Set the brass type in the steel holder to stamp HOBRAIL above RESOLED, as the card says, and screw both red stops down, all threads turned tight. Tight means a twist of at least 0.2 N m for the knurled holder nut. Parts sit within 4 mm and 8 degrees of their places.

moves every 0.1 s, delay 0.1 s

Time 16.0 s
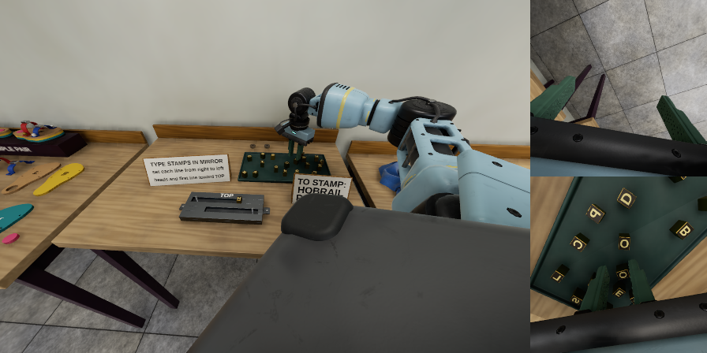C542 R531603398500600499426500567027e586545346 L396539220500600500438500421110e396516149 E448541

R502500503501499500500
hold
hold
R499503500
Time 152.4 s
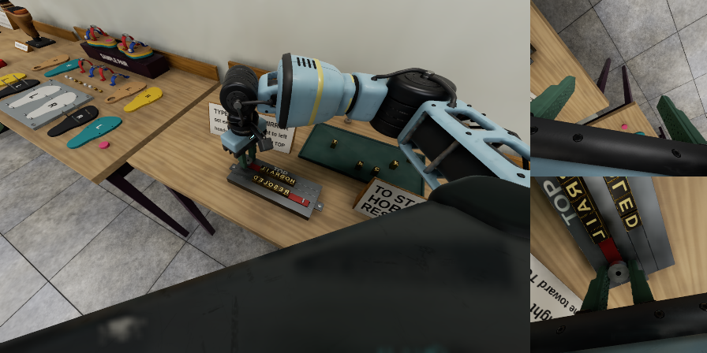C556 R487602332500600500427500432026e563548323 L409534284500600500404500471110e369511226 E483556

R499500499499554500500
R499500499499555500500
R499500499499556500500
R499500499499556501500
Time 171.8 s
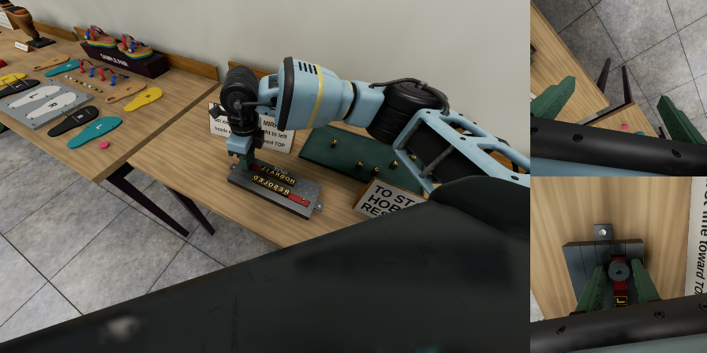C556 R488602332500600500510500599035e564552322 L409534284500600500404500471110e369511226 E483556

R500500500501445500500
R500500500500445500500
R500500500500445500500
R500500500501444500500
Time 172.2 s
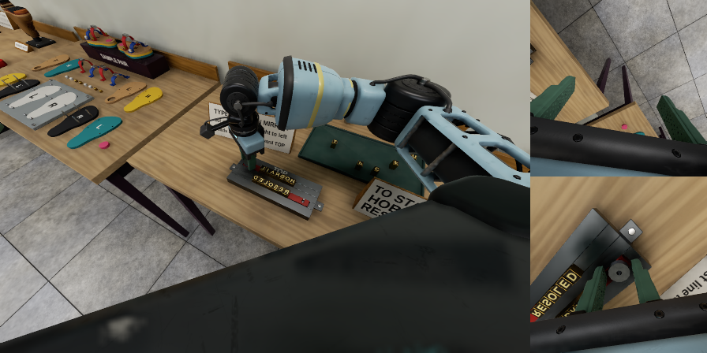C556 R488602332500600500433500575035e564551323 L409534284500600500404500471110e369511226 E483556

R500500500501444500500
R500500500500445500500
R500500500500446500500
R500500500501445500500e500493501
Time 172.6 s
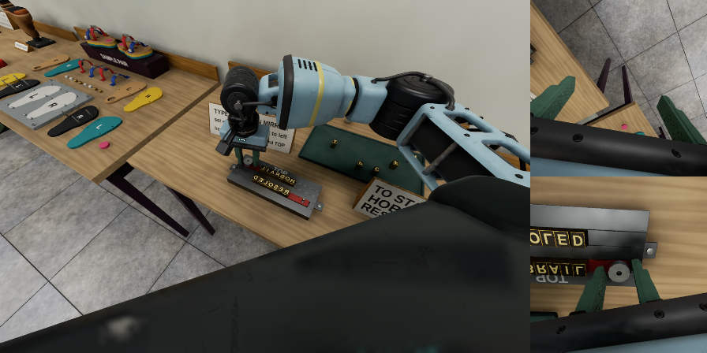C556 R488602332500600500400500500035e564549323 L409534284500600500404500471110e369511226 E483556

R500500500501445500500
R500500500500445500500
R500500500500457500500
R500501500500480500500
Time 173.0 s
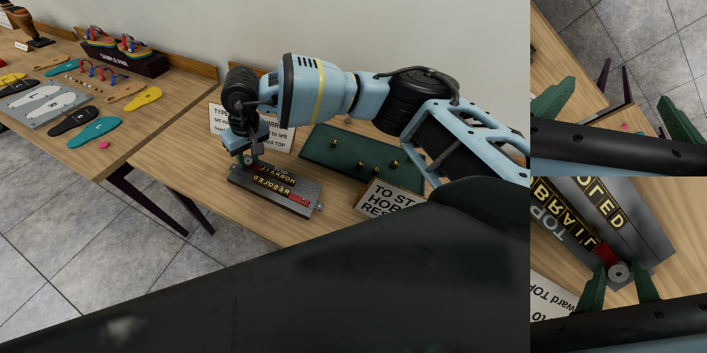C556 R488602332500600500431500428035e564547323 L409533284500600500404500471110e369511226 E483556

hold
hold
R499500500500500500465
hold
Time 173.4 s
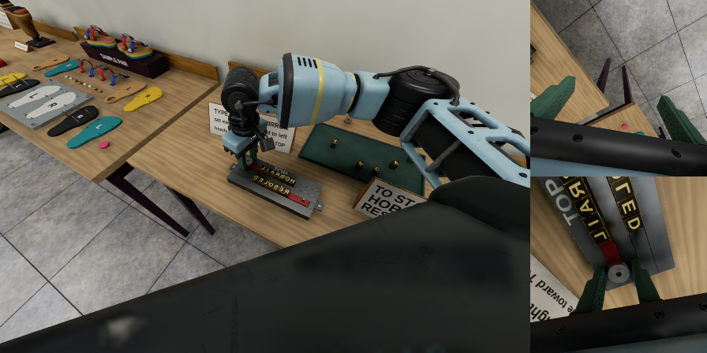C556 R488602332500600500438500421035e564547323 L409533284500600500404500471110e369511226 E483556

R500500500
hold
R500500499500504500500
R500500499500523500500
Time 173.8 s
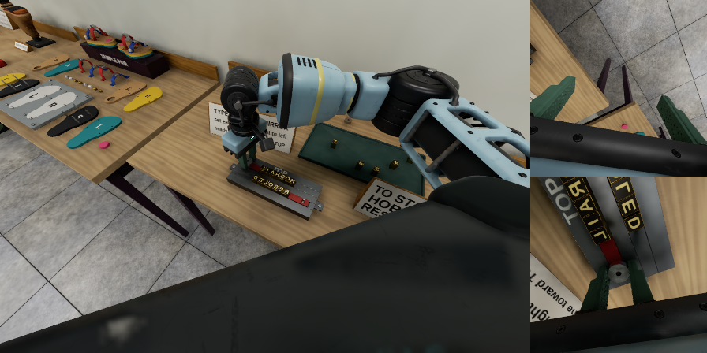C556 R488602332500600500438500422026e564547323 L409534284500600500404500471110e369511226 E483556

R500500499500544500500
R500500499499553500500
R500500500499555500500
R500500500499556500500
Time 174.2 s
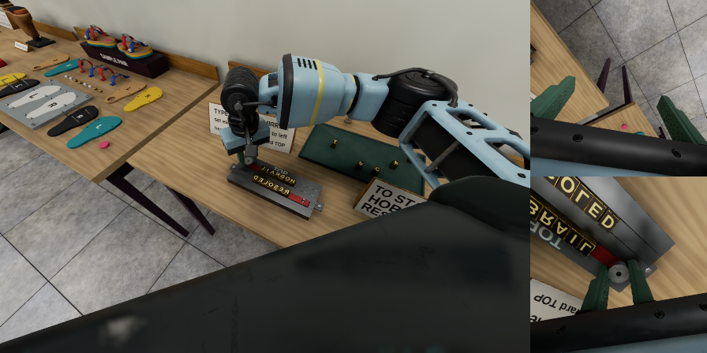C556 R488602332500600500403500474026e564549323 L409534284500600500404500471110e369511226 E483556

R500500500499555500500
R500500500499555500500
R500500500500555500500e501500500
R500500500500556500500
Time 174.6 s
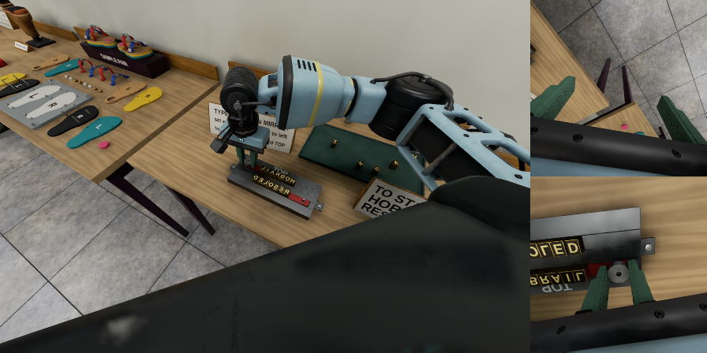C556 R487602332500600500416500555025e564550323 L409534284500600500404500471110e369511226 E483556

R500500500499555500500
R500500500499555501500
R501500500500555500500
R501500500500555500500
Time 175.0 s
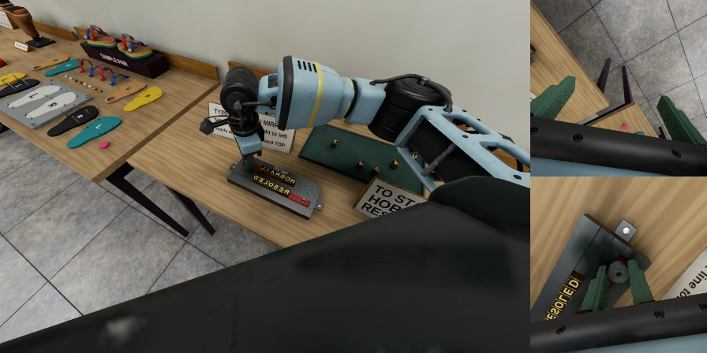C556 R487602332500600500484500599025e564551322 L409533284500600500404500471110e369511226 E483556

R501500499499556500500
R501500499499556500500
R501500499499555500500e499501500
R500500499499555500500
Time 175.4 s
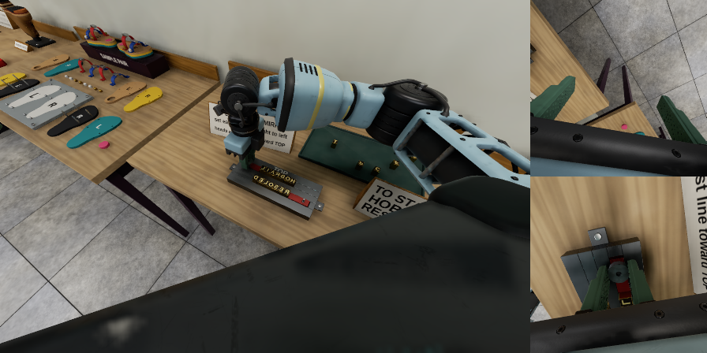C556 R488602332500600501563500578025e564553322 L409533284500600500404500471110e369511226 E483556

R500500499499555500500
R500500499498555500500
R500500499498556501500
R500500499499556501500
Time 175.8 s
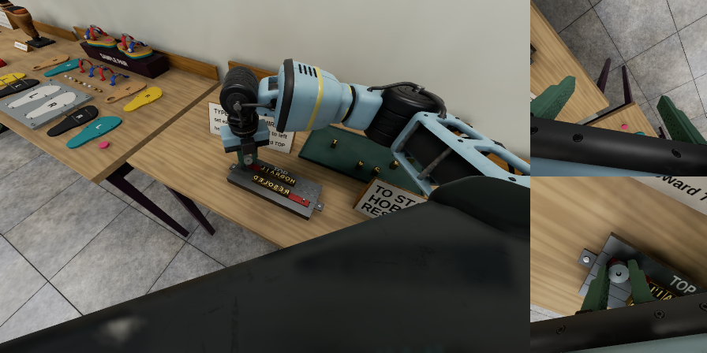C556 R488602332500600500600500506025e563555322 L409533284500600500404500471110e369511226 E483556

R500500499499555500500
R500499499499555500500
R500499499499556500500
R500499499499555500500
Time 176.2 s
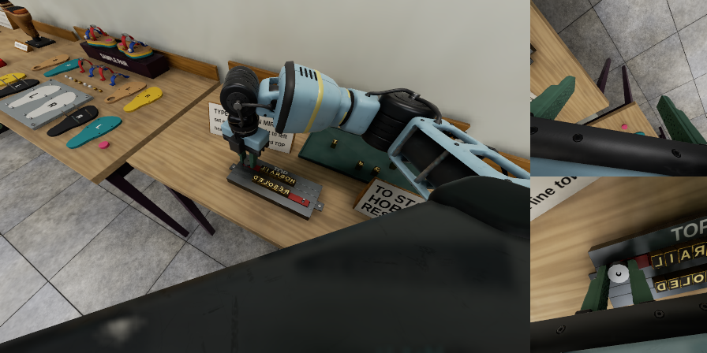C556 R488602332500600500571500430025e563558321 L409533284500600500404500471110e369511226 E483556

R500499499499551500500e500503499
R500500500500533500500
hold
R501500500500503500500
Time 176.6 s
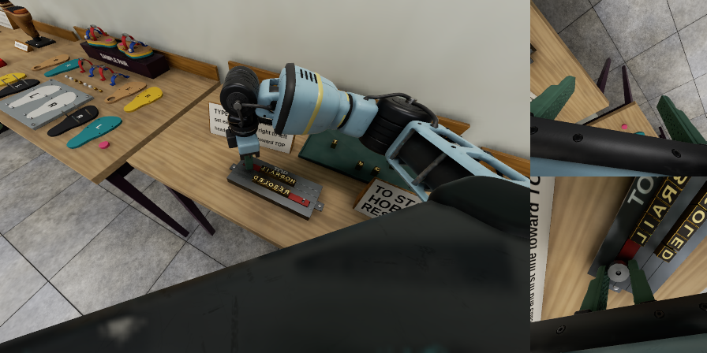C556 R487602332500600500520500402026e563559321 L409534284500600500404500471110e369511226 E483556

hold
R500500499500500500500
R500500499500500500510
R500500500500500500509
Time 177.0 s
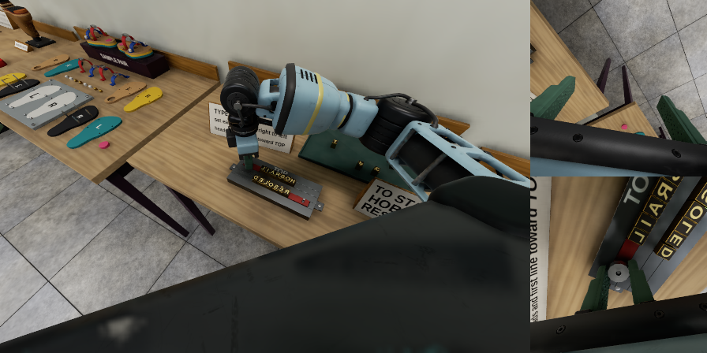C556 R488602332500600500519500402028e563559321 L409534284500600500404500471110e369511226 E483556

R500500500
hold
R500500500500497500500
R500500500500482500500
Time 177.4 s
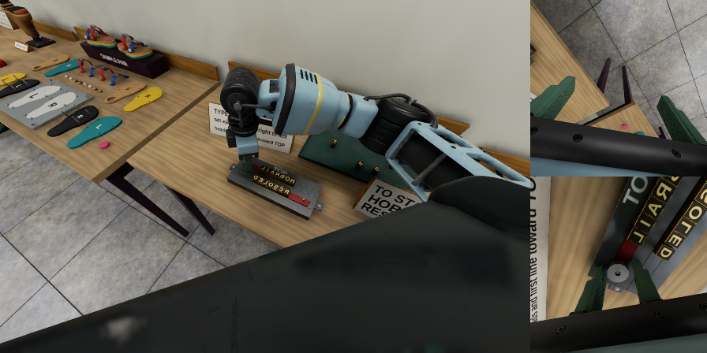C556 R487602332500600500520500402035e563559321 L409534284500600500404500471110e369511226 E483556

R500500500500466500500
R500500500501458500500
R500500500501457500500
R500500500500457500500
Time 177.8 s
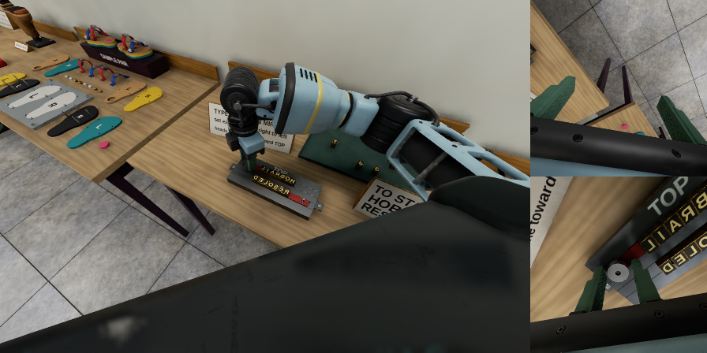C556 R487602332500600500565500424035e563557321 L409534284500600500404500471110e369511226 E483556

R500500500500457500500
R500500501501457500500
R501500500501461500500
R501499500500475500500
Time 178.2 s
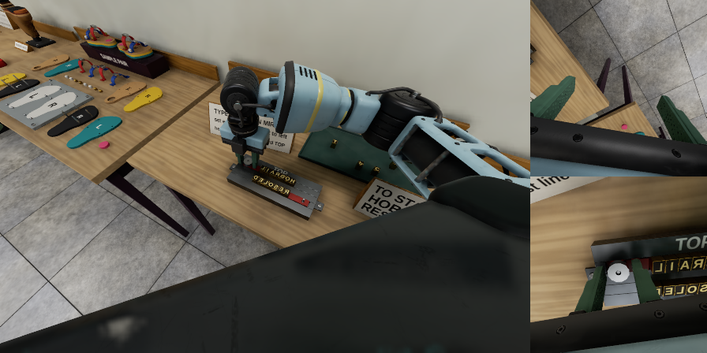C556 R487602332500600500597500478035e563556322 L409534284500600500404500471110e369511226 E483556

R500500500500491500500
hold
R500500500500500500465
hold
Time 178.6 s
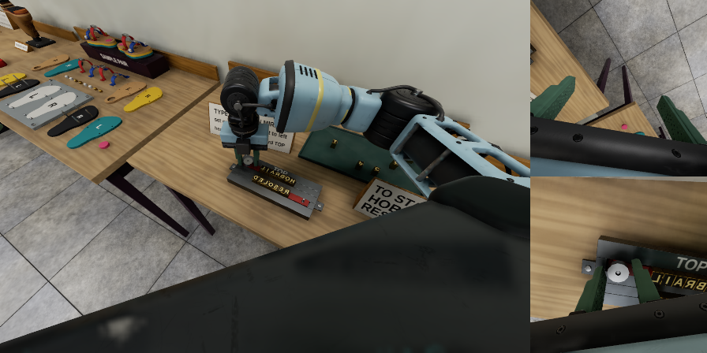C556 R488602332500600500600500493035e563556322 L409534284500600500404500471110e369511226 E483556

R500500500
hold
R500500500500504500500
R500500500500524500500
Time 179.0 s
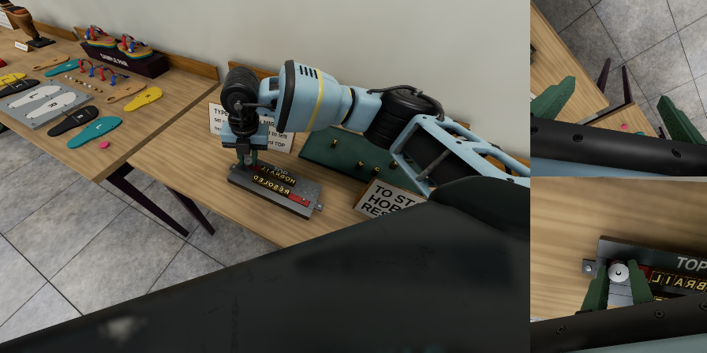C556 R488602332500600500600500492026e563556322 L409534284500600500404500471110e369511226 E483556

R500500500499541500500
R500500500499531500500
R500500500500512500500
hold
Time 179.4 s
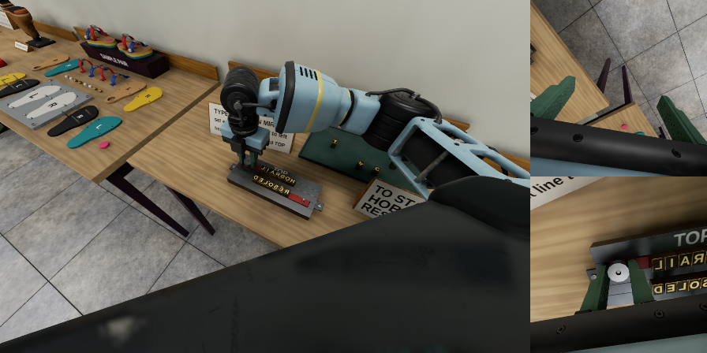C556 R487602332500600500588500453026e563557321 L409534284500600500404500471110e369511226 E483556

hold
R500500500500523500500
R500500500500542500500e500501500
R501500500500532500500
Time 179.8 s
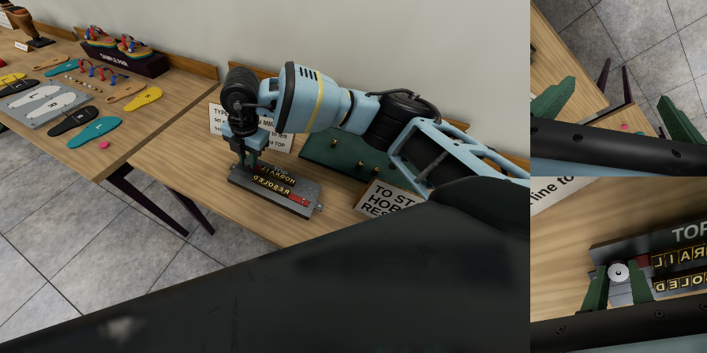C556 R487602332500600500575500434027e563557321 L409534284500600500404500471110e369511226 E483556

R501500500500513500500
hold
hold
R500500500499523500500
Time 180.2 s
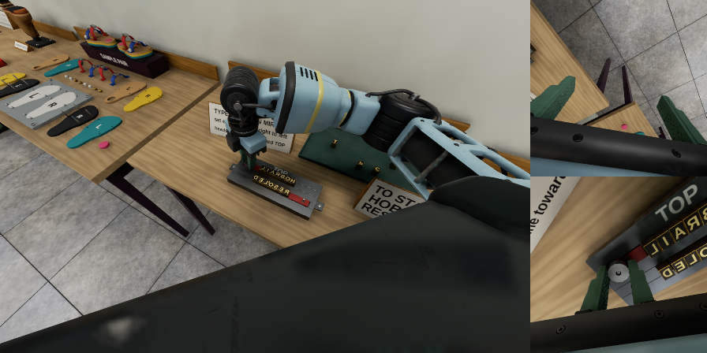C556 R488602332500600501561501421026e563557321 L409533284500600500404500471110e369511226 E483556

R500500500499542500500
R500500499500531500500
R500500499500511500500
hold
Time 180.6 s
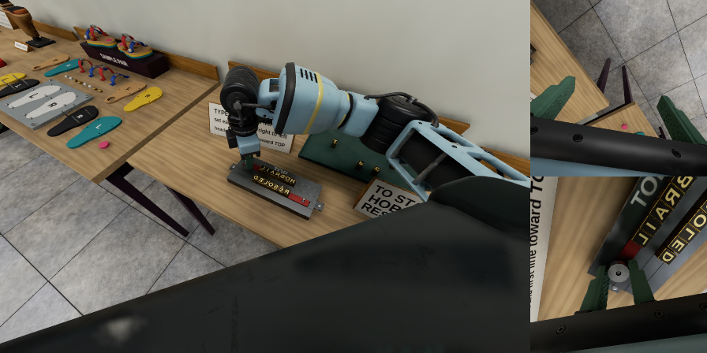C556 R487602332500600500525500403026e563559321 L409533284500600500404500471110e369511226 E483556

hold
R500498500
R500496500
R500494500
R500492500500500500500
hold
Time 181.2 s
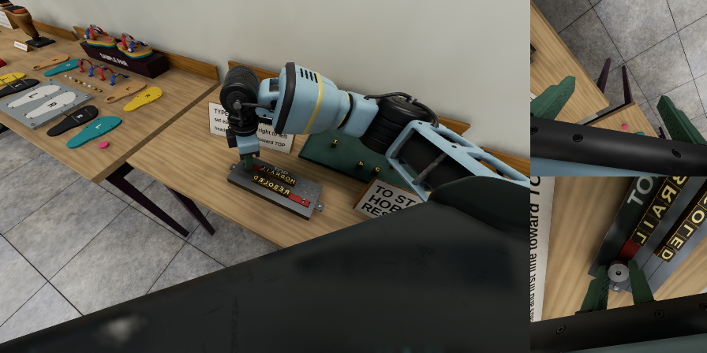C556 R488602332500600500524500403027e563559321 L409533284500600500404500471110e369511226 E483556

hold
R500495499
hold
R500496499500500500510
R500496499500500500509
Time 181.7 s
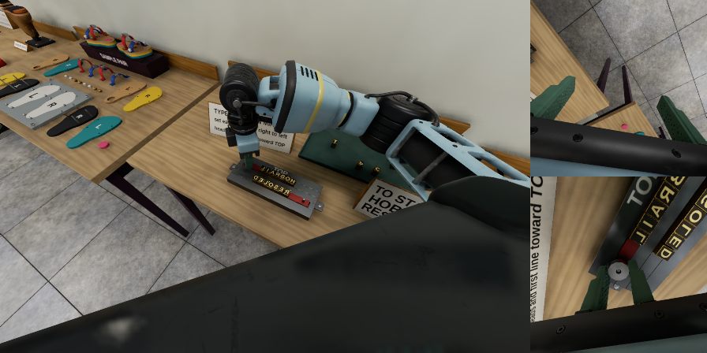C556 R488601332500600500524500403028e563558321 L409533284500600500404500471110e369511226 E483556

hold
hold
R501502500500496500500
R501501500500477500500
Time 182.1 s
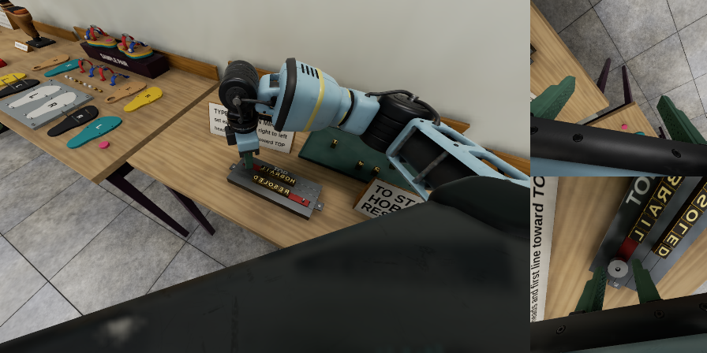C556 R488600332500600500526500404035e563558321 L409533284500600500404500471110e369511226 E483556

R500501500500457500500
R500500500501447500500
R500500500501445500500
R500500500501444500500
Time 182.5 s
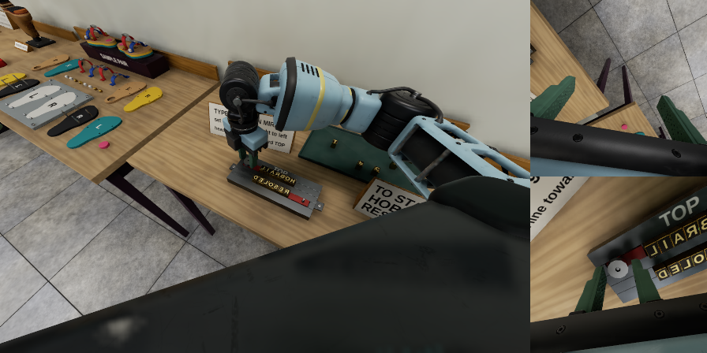C556 R488600332500600500584500445035e563556322 L409533284500600500404500471110e369511226 E483556

R500500501501444500500
R500500500500445500500
R500500500500445500500
R500500500501445500500
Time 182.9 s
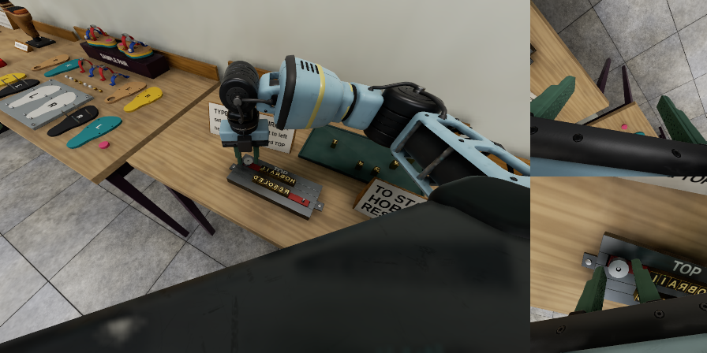C556 R487600332500600500597500526035e563554322 L409533284500600500404500471110e369511226 E483556

R500501500501449500500
R500504500501468500500
R500507500500488500500
R500506500
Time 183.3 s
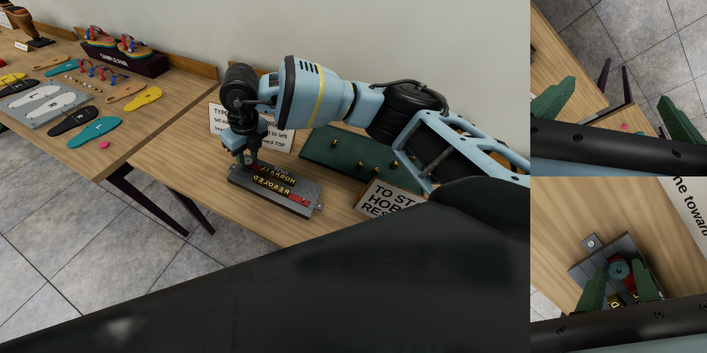C556 R488602332500600500572500569035e563553322 L409533284500600500404500471110e369511226 E483556

hold
hold
R500499500500501500465
hold
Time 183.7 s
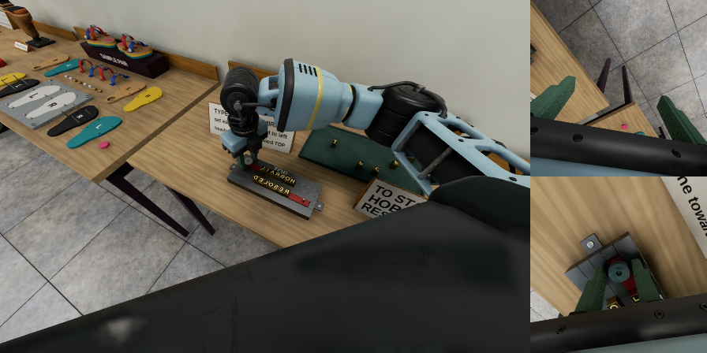C556 R487602332500600500573500569029e563554322 L409533284500600500404500471110e369511226 E483556

R500500500
hold
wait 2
R500500500500521500500
R500500500500543500500
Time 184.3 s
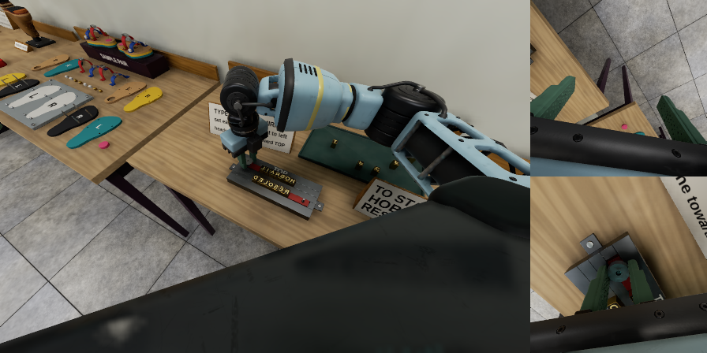C556 R488602332500600500581500559026e563554322 L409533284500600500404500471110e369511226 E483556

R500500500500551500500e499501500
R500500500499551500500
R500500500499551501500
R500500500500552500500
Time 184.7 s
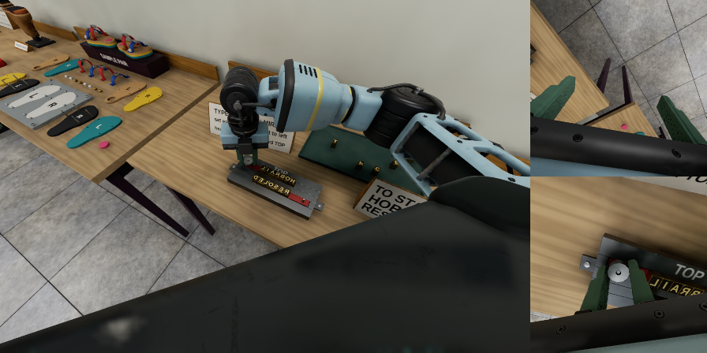C556 R488602332500600500599500487027e563555322 L409533284500600500404500471110e369511226 E483556

R500500500499552500500
R500500500499552500500
R501500500500551500500
R501500500500548500500
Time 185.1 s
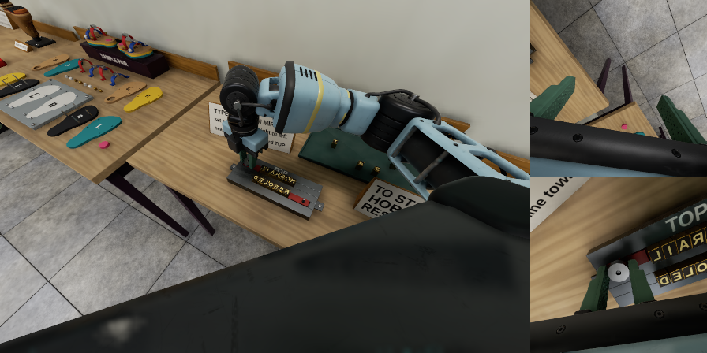C556 R488602332500600500562500422027e563558321 L409533284500600500404500471110e369511226 E483556

R500500500499530500500
R500500499500511500500
R500500499500503500500
hold
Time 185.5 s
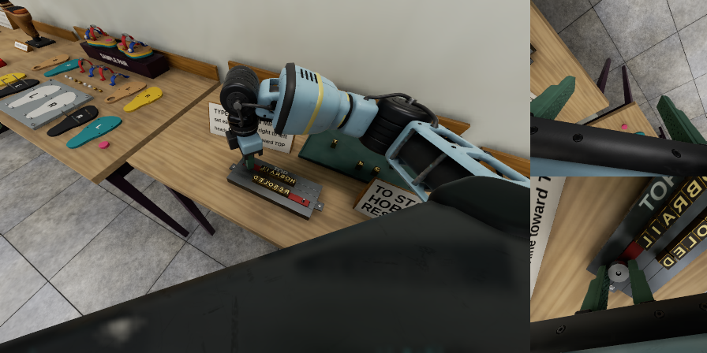C556 R488602332500600500539500408026e563559321 L409533284500600500404500471110e369511226 E483556

R500500500500500500510
hold
hold
hold
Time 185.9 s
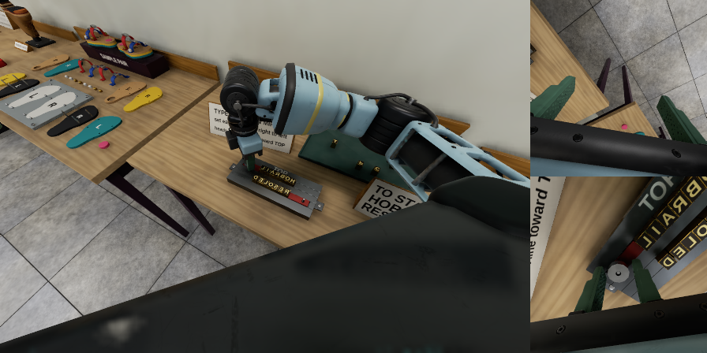C556 R488602332500600500539500408036e563559321 L409533284500600500404500471110e369511226 E483556

R500499500
R502491500500499500500
R507484501500496500500
R521486504500488500500
R536493506500481500500
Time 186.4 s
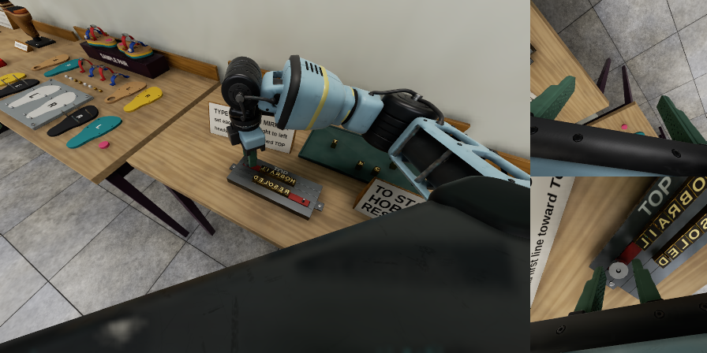C556 R492597332500600500546500411036e567557322 L409533284500600500404500471110e369511226 E483556

R547495507500475500500
R553495506500472500500
R556495505500471500500e553492488
R556496505500471499500e551490485
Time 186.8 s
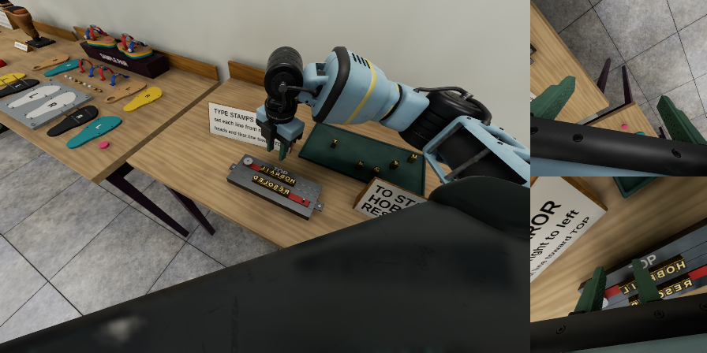C556 R514595335499600500578501437036e588554318 L409533284500600500404500471110e369511226 E483556

R554496507500471499500
R552497509500471499500
R548498515501471500500
R545499521500471500500
